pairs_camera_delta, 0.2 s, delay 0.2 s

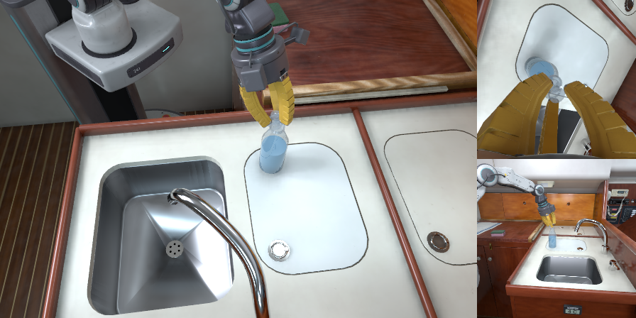R 72 -77 617, 30 71 64, 69 30 -66, 21. Camera 1526, 1 -53 -85

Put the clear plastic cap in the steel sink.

position x=+1 y=-2 z=-4 grip=-19
